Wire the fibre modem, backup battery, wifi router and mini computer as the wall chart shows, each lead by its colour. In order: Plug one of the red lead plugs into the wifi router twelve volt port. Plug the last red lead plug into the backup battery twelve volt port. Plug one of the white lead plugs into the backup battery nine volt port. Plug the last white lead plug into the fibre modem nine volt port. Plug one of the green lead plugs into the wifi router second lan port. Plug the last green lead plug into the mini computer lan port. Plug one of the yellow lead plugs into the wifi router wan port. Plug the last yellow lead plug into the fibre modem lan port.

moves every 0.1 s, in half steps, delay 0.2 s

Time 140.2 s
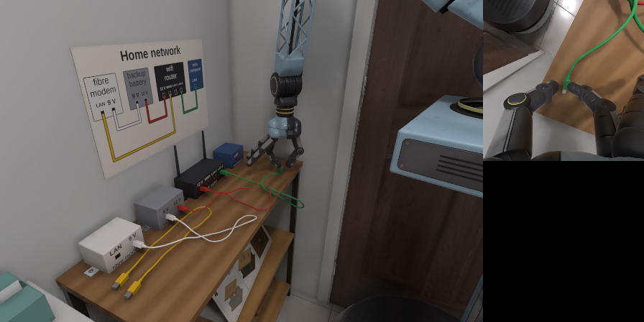C525 R535611481502600500400502503014t500480676i530624657m500517678r470625657e546433444

R580502497499522490500e500502503
R581502499498522491500e502502506
R575504498498520491500e502504509
R571506499498518491500
R552512500499514493500
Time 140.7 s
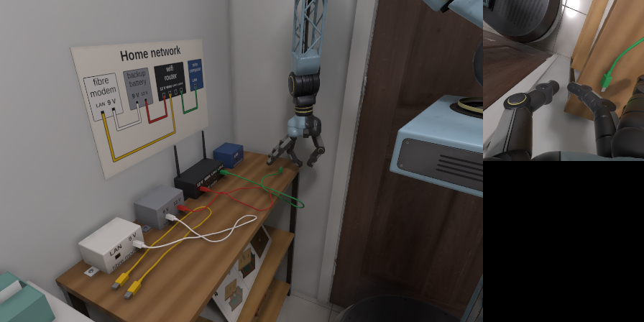C525 R554610480509600498403509522014t500480676i530624657m500517678r470625657e548432445

R530520501499508496500
R510522499
R503518500
R500512500
hold
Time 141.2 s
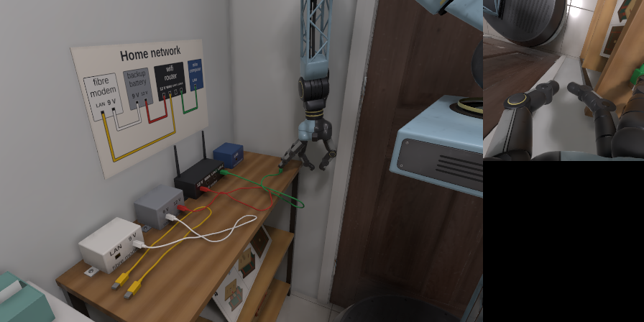C525 R563614480513599496406513530014t500480676i530624657m500517678r470625657e549435449

hold
hold
hold
hold
R497504500
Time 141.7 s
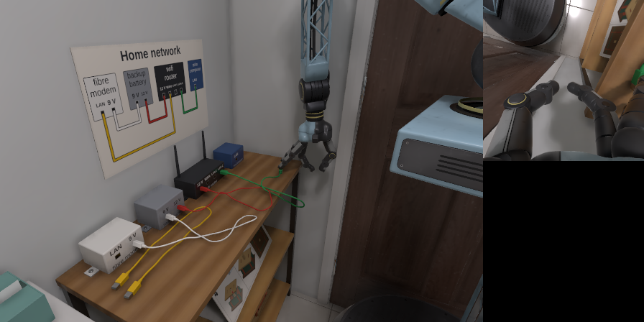C525 R563615480512599496405513530014t500480676i530625656m500517678r470625657e550436451

R497506500
R498508501
R500508500i500499501
hold
hold
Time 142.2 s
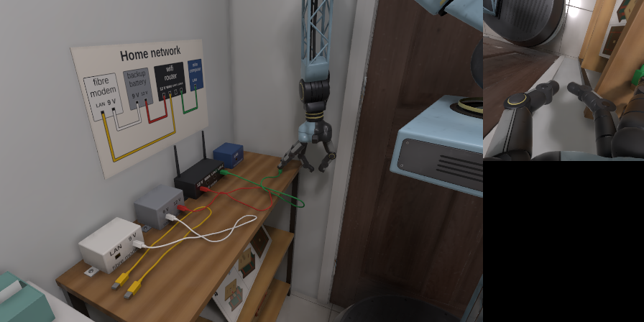C525 R563616480511599496405512530014t500480676i530627655m500517678r470625657e550436452

Ri500496503
Ri500495504
Ri500496503
Ri500496503
Ri500496504
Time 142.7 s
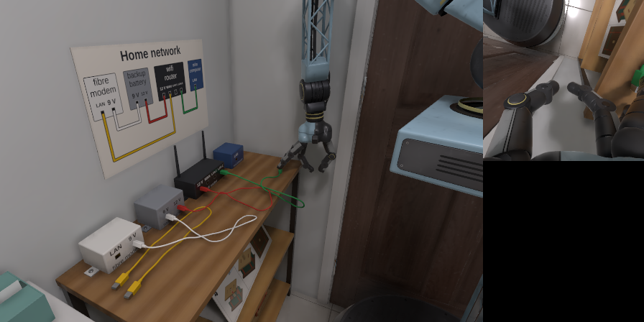C525 R563616480511599496405511530014t500480676i530626655m500517678r470625657e551436452

Ri500496504
Ri500496504
R497504500
R493504501
R491504502
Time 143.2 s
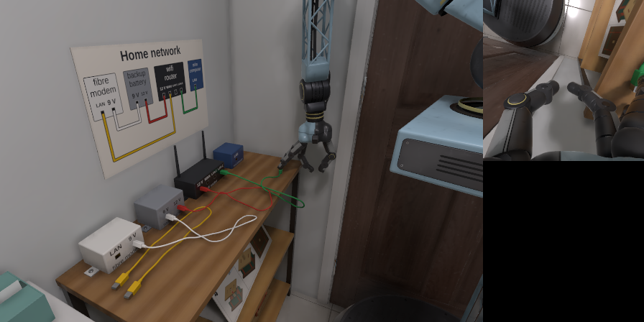C525 R563616480511599496405511530014t500480676i530625656m500517678r470625657e551436453

R491506502i500496504
R490506501
R490506501
R490506501i500495504
R492506499i500496504
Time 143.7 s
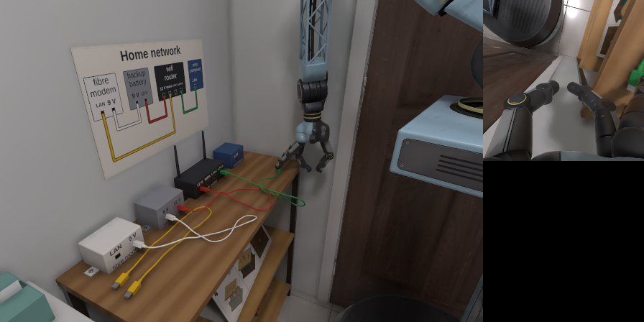C525 R561616481511599496405511530014t500480676i530626655m500517678r470625657e550436452

R492506499i500495504
R493506501i500494505
R496506501i500494505
Ri500494505
hold
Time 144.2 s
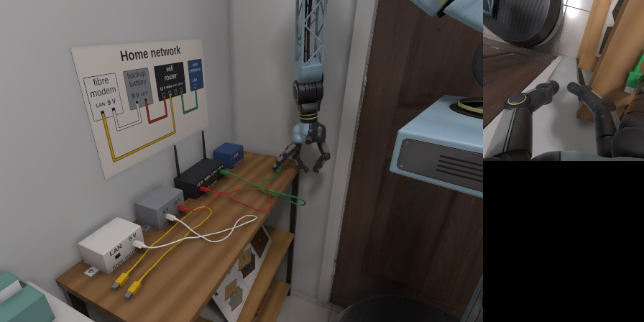C525 R558617481511599496405512530014t500480676i530625656m500517678r470625657e547437450

hold
Ri500494505
R502504499t500498500i500494506m500502500
R499506498t500496500m500505500
R497510500
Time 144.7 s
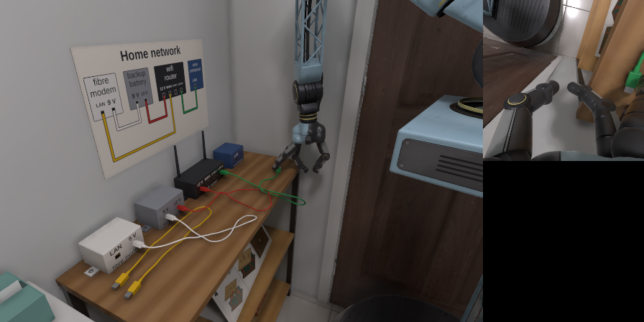C525 R558617481511599496405512530014t500480676i530625656m500517678r470625657e547438450

R496510501
R496510501i500502498
R496508501i500501499
R496508501i500502498
R493504501i500502498
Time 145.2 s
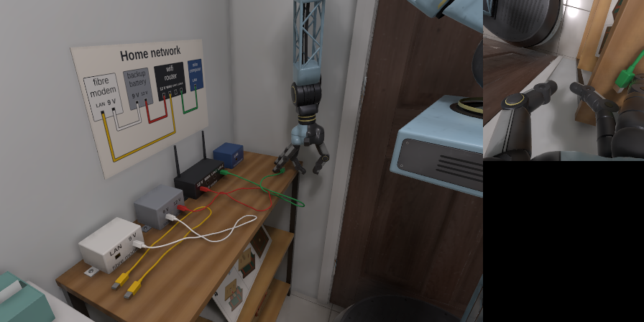C525 R557618481512599496405512530022t500476676i530621660m500522679r470625657e546439450

R493500501i500503497
R490490501
R494480500i500504496
R500468500i500507494
R511464498i500504496
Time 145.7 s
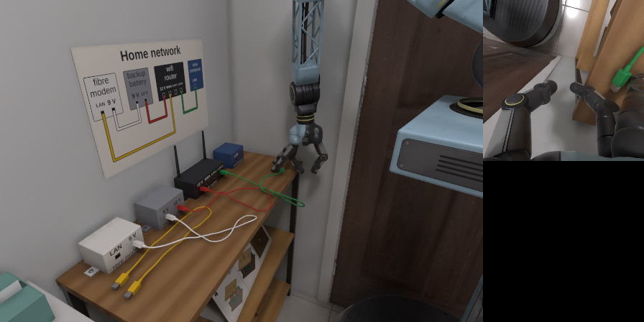C525 R555617482511599496405512530022t500476676i530620661m500522679r470625657e545439450

R520462496500498500500
R508470493500492500500i500503497
R468484496501484504500i500503497
R428496496501478507500i500503497e486498478
R411500498502476509500i500503497
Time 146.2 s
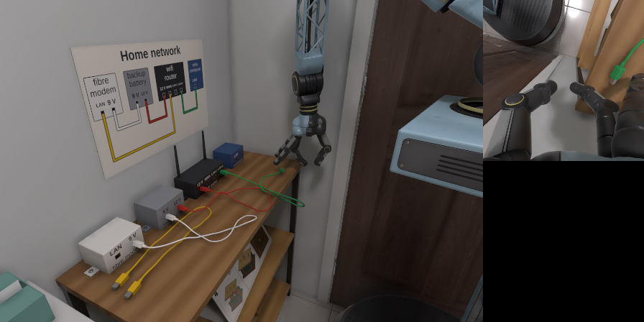C525 R557609481512599497404512527022t500476676i530620661m500522679r470625657e548432444

R409500499502474509500i500503497
R411500498501476510500i500503497
R418500500501478510500
R435500501499482508500i500506494
R456500498500488506500i500507494
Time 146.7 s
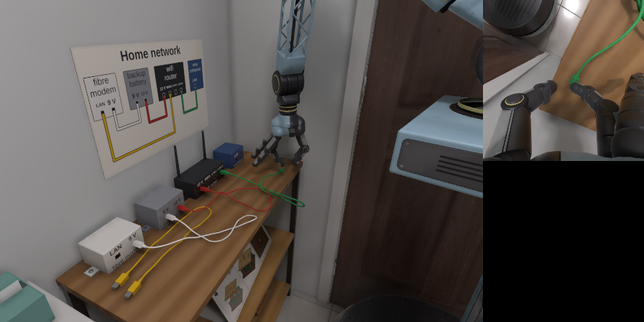C525 R535609481505600500400505506022t500476676i530618663m500522679r470625657e544433440

R479500500501494504500
Ri500503497
Ri500503497
hold
R503500500500502500500i500505496
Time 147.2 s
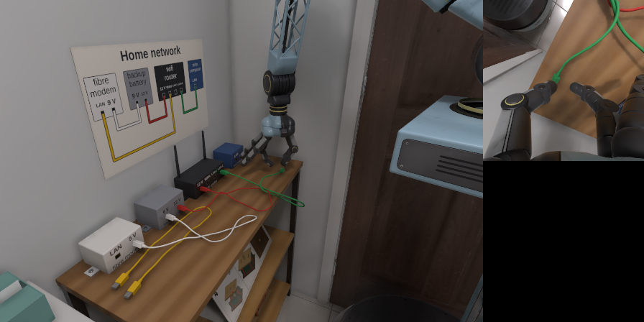C525 R527609481502600501400502499022t500476676i530622660m500522679r470625657e543433440

R506502500500512500500
R510506499500522500500
R510512502500528500500i500501499
R505516503498530501500
R500516506498520501500
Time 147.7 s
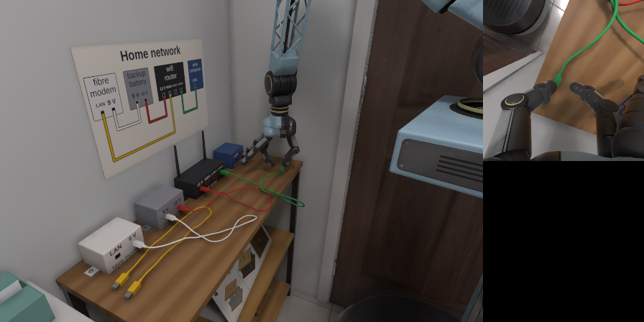C525 R529610481502600500400501509022t500476676i530625657m500522679r470625657e543433440

R495512504
R494510502
R491508502
R493506504
R490500504
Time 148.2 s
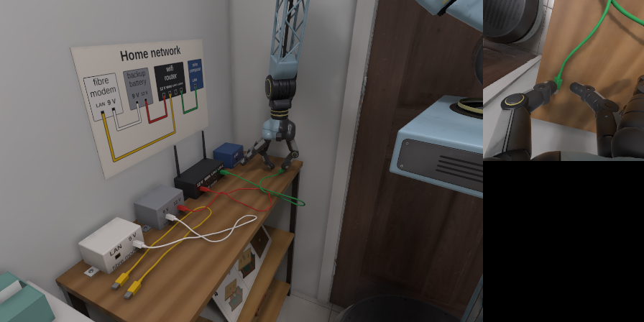C525 R528613482501600500402501520022t500476676i530625657m500522679r470625657e542436442

R490498504t500500499
R490500504
R493502504
R493502504
R494502502
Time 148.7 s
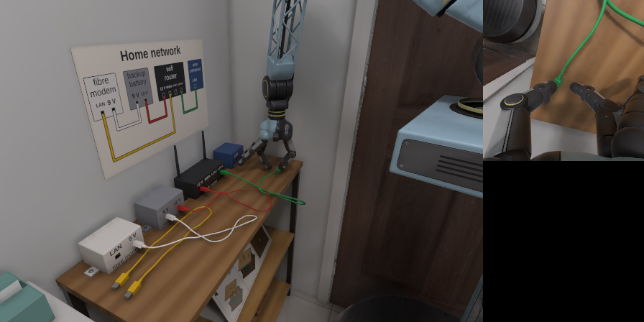C525 R526614483501600500402501520022t500476676i530625657m500522679r470625657e541437442

R496504501
hold
hold
R498500501t500499501
hold
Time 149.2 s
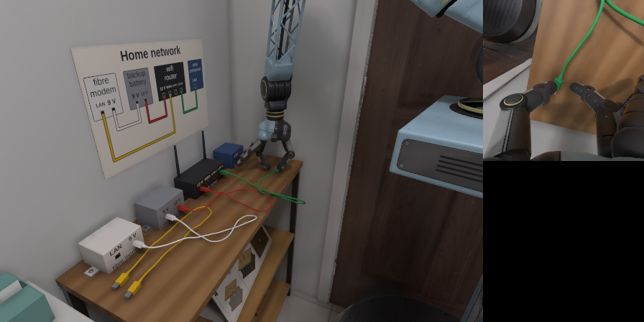C525 R525614483501600500402501520022t500476675i530625657m500522679r470625657e540438442

hold
hold
hold
R502498499
R510482496500502497500t500501500
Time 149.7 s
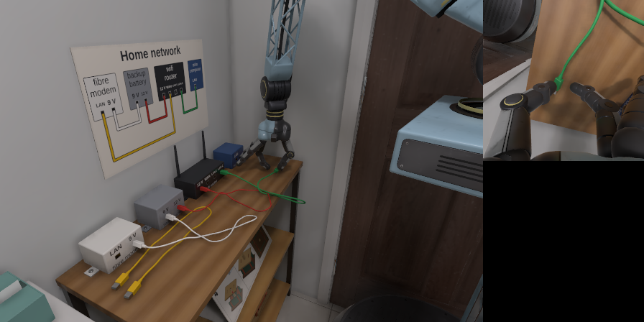C525 R525614483501600500402501520023t500475676i530625657m500522679r470625657e540438442

R526466493500504497500e506474474
R553470488499508496500
R582488485498514494500
R598502484496516490500
R600502485496516490500
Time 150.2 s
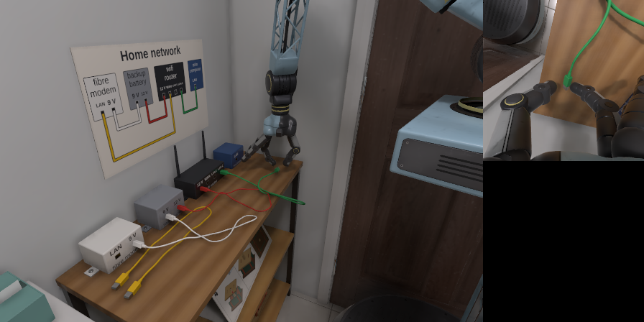C525 R532609481503600499403503524023t500476676i530625657m500522679r470625657e541434439

R599502483496516490500
R595504484496516490500
R579504487498514491500
R559502489499510493500e501502504
R533500495
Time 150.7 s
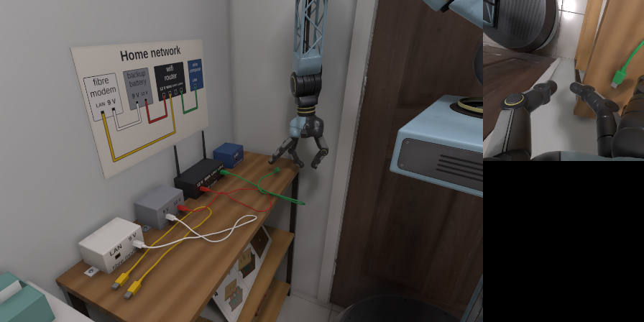C525 R556610477510599495408511537022t500476676i530625657m500522679r470625657e547432443

hold
R500500500499500498500
hold
hold
R496506501
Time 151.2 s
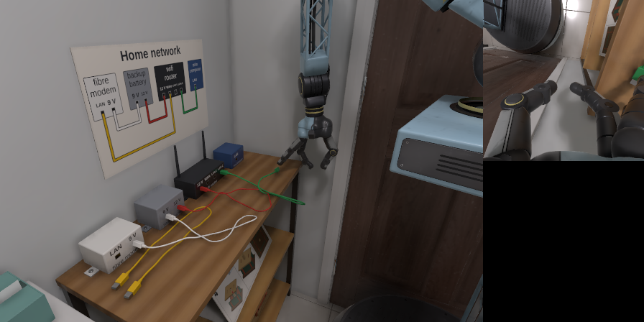C525 R562610476512599494409514540022t500476676i530625657m500522679r470625657e548432444

R491514502
R490518504
R494516502
R496512501
R496510501
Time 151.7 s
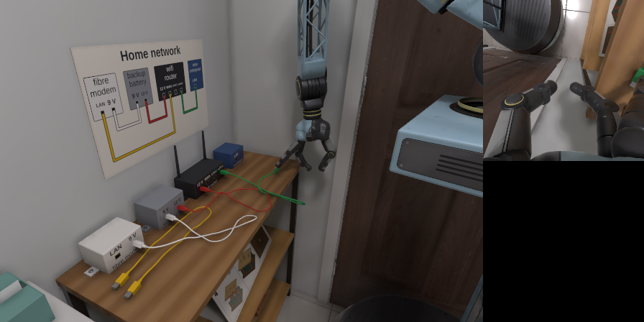C525 R560613476513599494409514540022t500476676i530625657m500522679r470625657e546434445

R494510502
R494510502
R494508502
R493506504
R494506502
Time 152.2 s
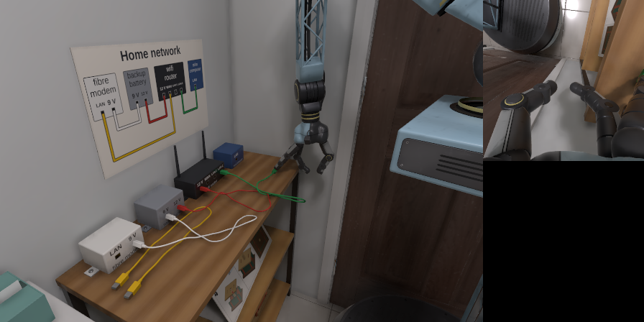C525 R559616477512599494409514540022t500476676i530626656m500522679r470625657e545436447

R493506501i500498501
R491506502i500498502
R491504502
R491504502
R493504504
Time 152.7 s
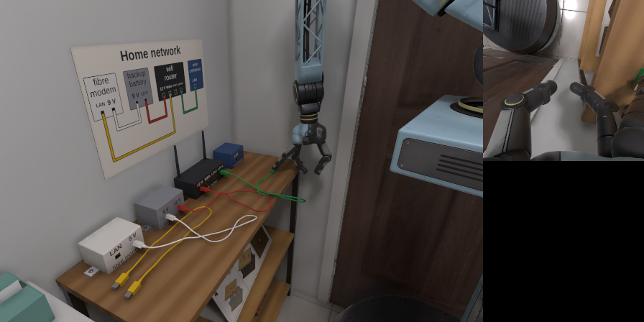C525 R557616477511599495409512540022t500476676i530626656m500522679r470625657e545437448

Ri500497502
hold
hold
hold
Ri500497503
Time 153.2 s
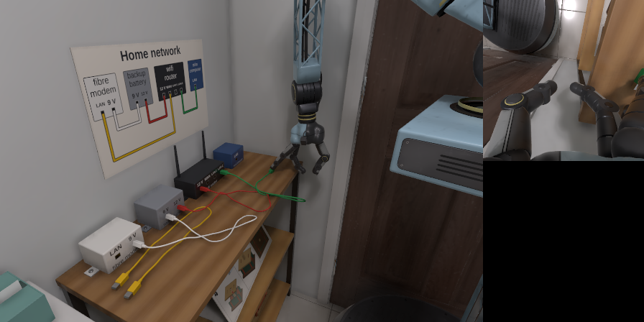C525 R556616478511599495409512540022t500476676i530626656m500522679r470625657e545437448

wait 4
Ri500496504
hold
hold
Ri500497503
Ri500498501
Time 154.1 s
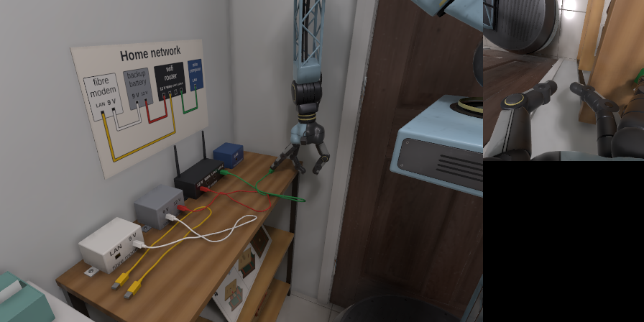C525 R556616478511599495409512540022t500476676i530626656m500522679r470625657e545437448

hold
Ri500498502
R502504499
hold
hold
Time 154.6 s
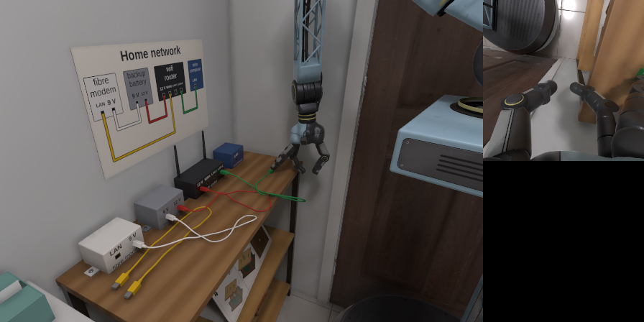C525 R556616478510599495409511540022t500476676i530624658m500522679r470625657e546437448

Ri500499501
hold
Ri500499501
Ri500499500
hold
R500502500i500498501
R502496499
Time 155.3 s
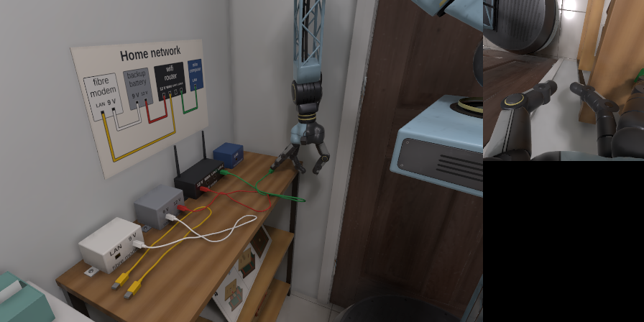C525 R556616478511599495409512540022t500476676i530625657m500522679r470625657e545437448

R502490499i500499500
R502484499i500500499
R497478500i500502497
R490468501502498499500i500505494
R467468502501496502500i500509492
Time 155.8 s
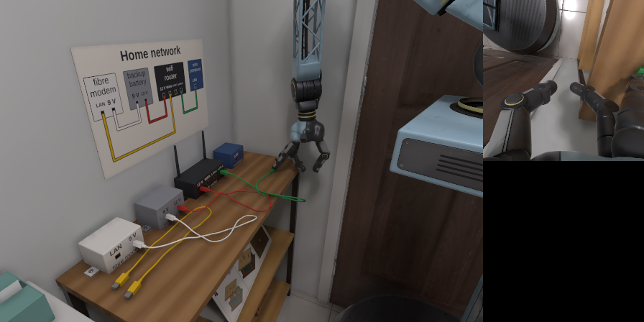C525 R556614478512599495409513540022t500476676i530619662m500522679r470625657e545436446

R439482505501494504500
R417496508502492506500i500505496
R410502509502490509500e477510480
R410498509504490510500
R412498508504490510500
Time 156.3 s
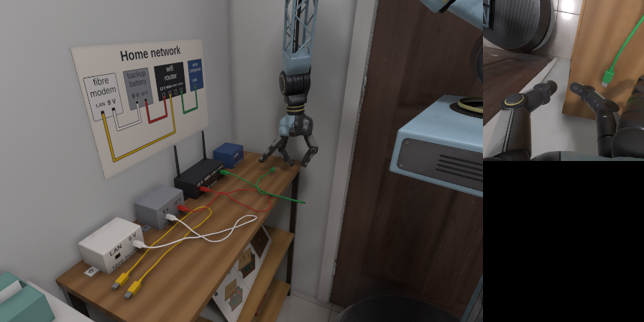C525 R543609479509600497407510536022t500476676i530625657m500522679r470625657e542433439

R420500508502490509500
R436502505502492509500
R460500506
R483500502
hold
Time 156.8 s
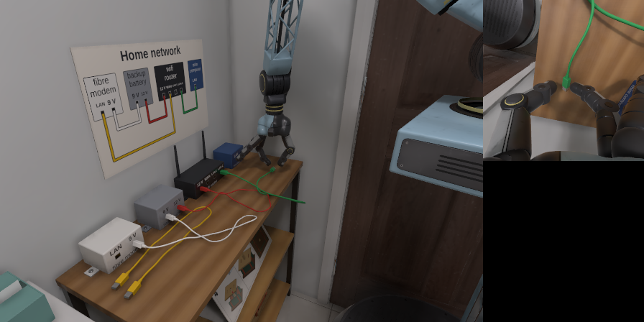C525 R524609482502600499404502528022t500476676i530624657m500522679r470625657e538435435

R500500500
hold
Rr500496503
Rr500492507
Rr500492507
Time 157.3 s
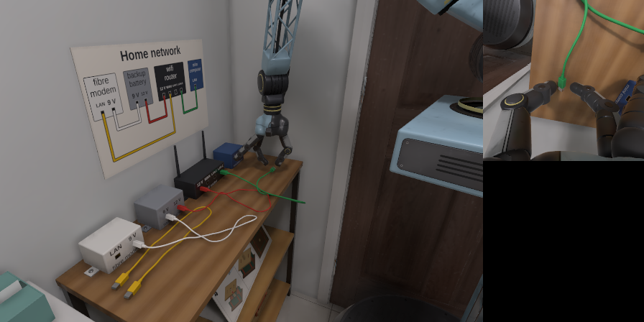C525 R522609482501600499404501528022t500476676i530624657m500522679r470625657e538436435

Rr500491507
Rr500491507
Rr500491506
Rr500491506
Rr500491506
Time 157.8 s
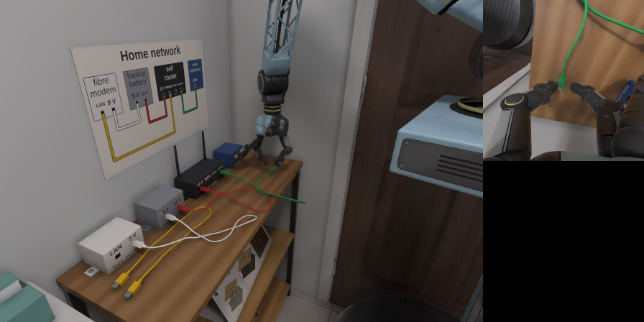C525 R523609482501600499404501528022t500476676i530624657m500522679r470613667e538435435

Rr500491505
Rr500490505
Rr500490505
Rr500490505
Rr500490504
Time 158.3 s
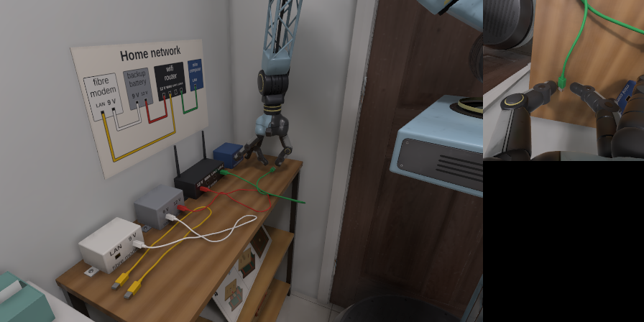C525 R523609482501600499404501528022t500476676i530624657m500522679r470598676e538435435

Rr500490504
R500500500500498500500r500490504
R500502500r500490503
R502502499500498500500r500490503
R502502499500496500500r500490503
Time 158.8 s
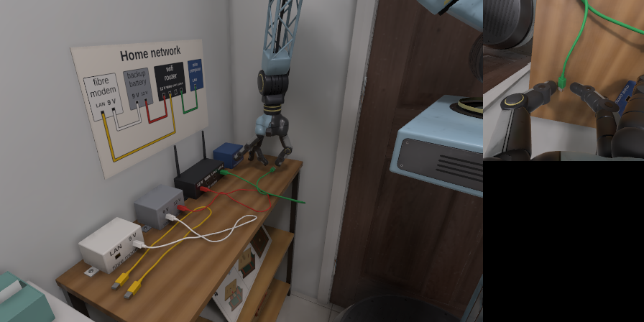C525 R522609482501600499404501528022t500476676i530624657m500522679r470584682e538435435

R500502497r500490503
R500502497500496500500r500489502
R500504497500496500500r500489502
R502504499500496500500r500489502
R502504499500496500500r500489501
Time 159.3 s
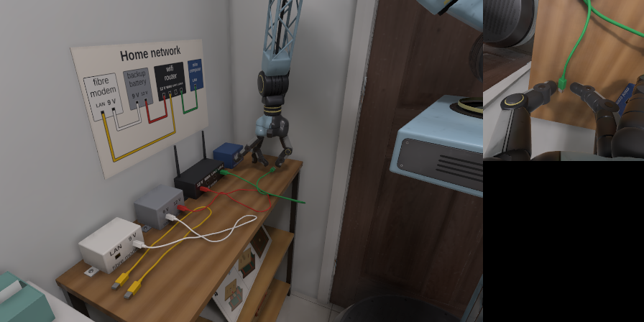C525 R523610481501600499403502525022t500476676i530624657m500522679r470568686e538436436

R502502499500496500500r500489501
Rr500489501
R502502499500496500500r500489500
Rr500489500
Rr500489500
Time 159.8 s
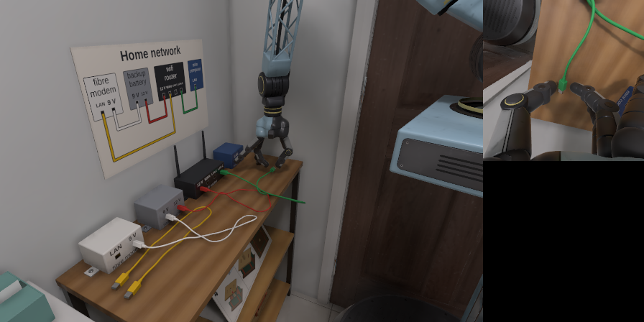C525 R523610481501600499402502522022t500476676i530624657m500522679r470552688e538436437

Rr500489500
Rr500489499
Rr500489499
Rr500490499
Rr500490498
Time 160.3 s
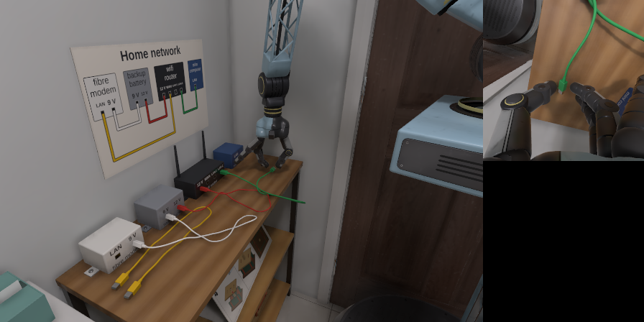C525 R523611481502600499402502521022t500476676i530624657m500522679r470535687e538436437

Rr500504499
Rr500491498
Rr500490498
Rr500490498
Rr500492498
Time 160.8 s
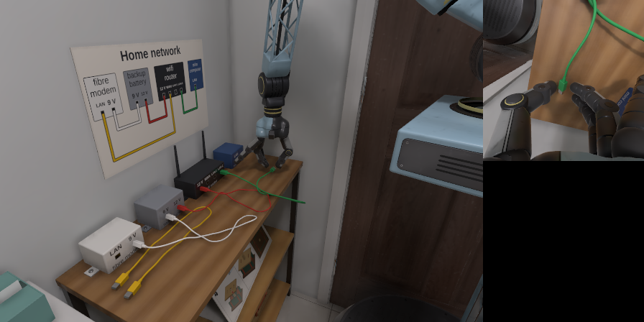C525 R523611481502600499402502521022t500476676i530624657m500522679r470526686e538436437

Rr500495498
Rr500495498
Rr500496498
Rr500496498
hold
Rr500497498
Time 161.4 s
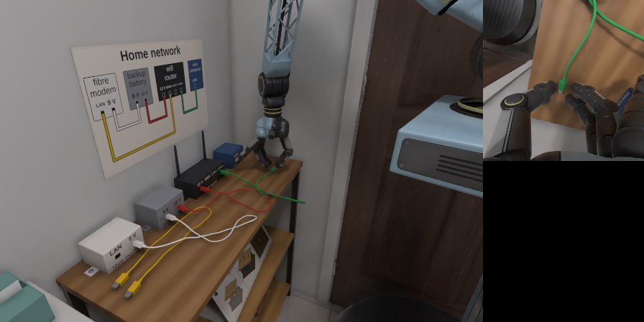C525 R523611481502600499402502521022t500476676i530624657m500522679r470514682e538436437

Rr500497498
hold
Rr500497498
R500502500
R500504500r500497498
R500506500r500498498
R500506500r500498498
R500506500r500498498
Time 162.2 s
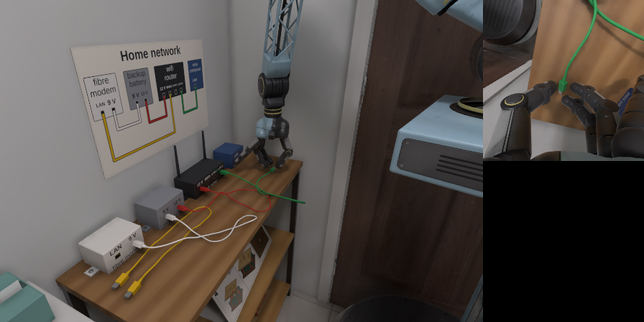C525 R523611481502600499402502521022t500476676i530624657m500522679r470507678e538436437

R500506500r500498498
R500504500r500498498
R500502500r500498498
Rr500498498
Rr500498498
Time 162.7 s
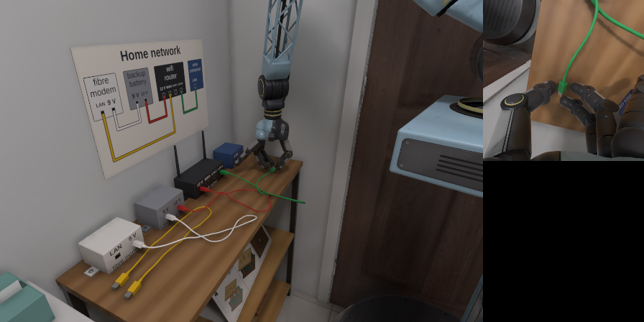C525 R523613481502600499402502521023t500476676i530624657m500522679r470503673e538437438

Rr500498498
R500500500m500505500r500497497
hold
Rm500505500r500497498
Rm500503500
Rr500499499
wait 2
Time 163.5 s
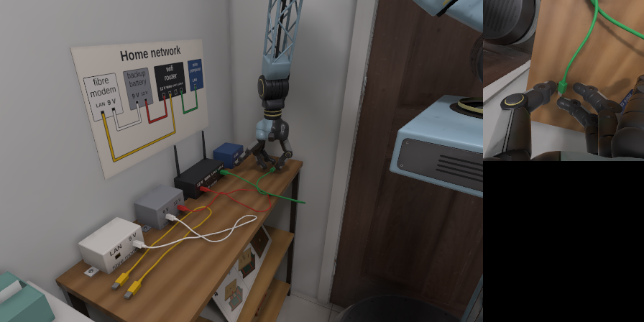C525 R523613481502600499402502521028t500476676i530624657m500528679r470498669e538438438

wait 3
R501500502491500502500
R503500503483500504500
R505504506476500505500
R507506505476500505500
R503508503484500503500
R501508502
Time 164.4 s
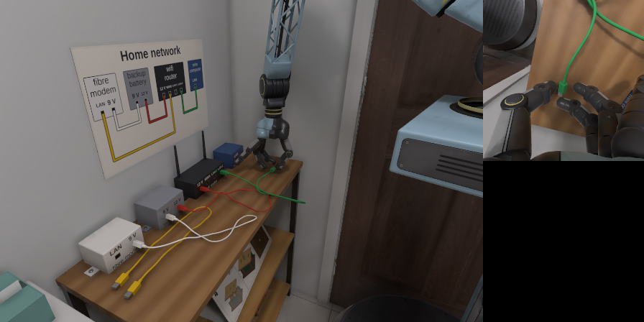C525 R523613481499600490402501521028t500476676i530624657m500528679r470498669e542438445

R497508500
R497506500
R497506503
R496506501
R494506502
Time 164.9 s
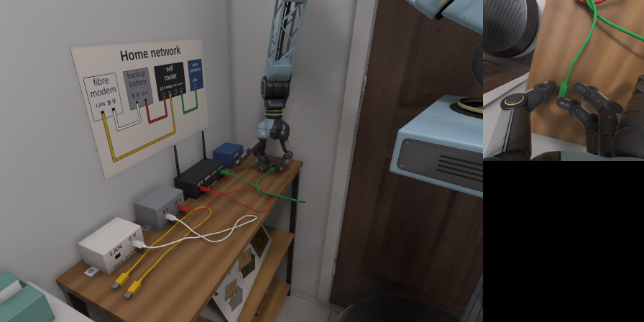C525 R523615481498599483402502520028t500476676i530624657m500528679r470498669e544441451

R494506502
R496506501
R497506500
Rm500501500
Rm500502499r500503502
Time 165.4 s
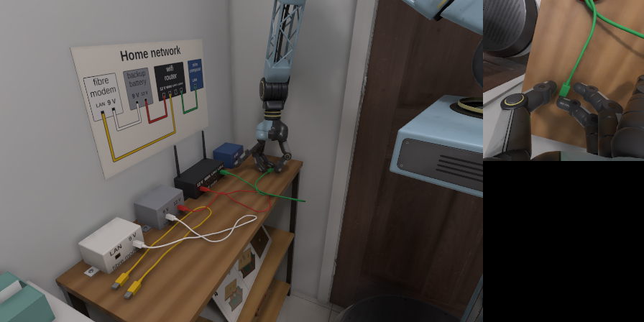C525 R522616482498599483402501520028t500476676i530624657m500528678r470497668e543442451

Rm500503499r500504503
R497504500498500501500
Rm500501500e496506501
Rm500499501r500505503
hold
R500504500r500506504
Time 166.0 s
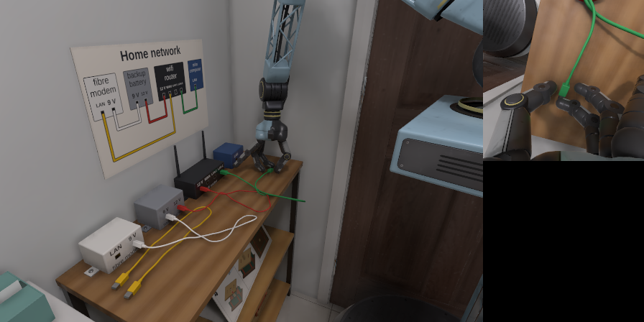C525 R522616482498599483402502520031t500476676i530624657m500530677r470497668e542443451

Rt500511498m500495501
Rm500493499r500507504
hold
Rt500505499r500508504
Rt500505499r500507504
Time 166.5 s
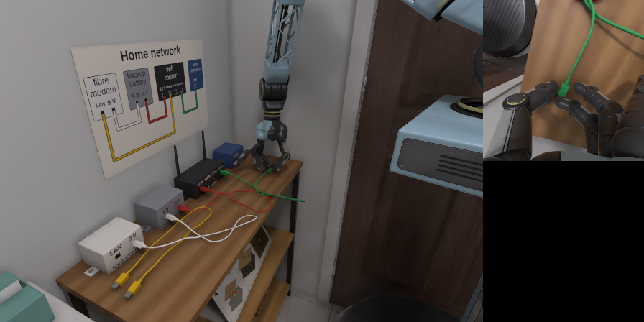C525 R521616482498599483402501520021t500482675i530624657m500527679r470497668e542443450

Rt500506498r500506504
Rt500507498m500498500r500504503
Rt500507498m500497500r500503503
Rr500501502
Rm500496499r500500502
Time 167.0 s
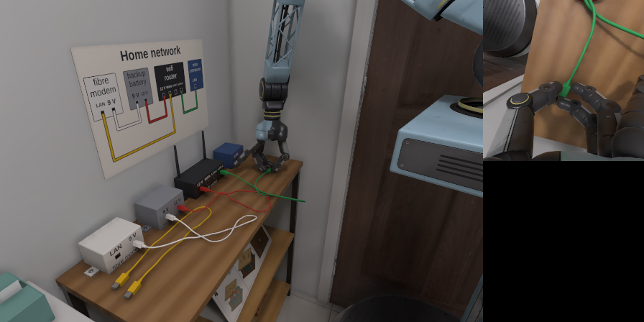C525 R522616482498599483402501520014t500487675i530624657m500524678r470498668e542443450

hold
hold
Rt500493500m500493499r500503502
Rt500495498r500505503
Rt500495498r500507504
Rt500494498m500495499r500508504
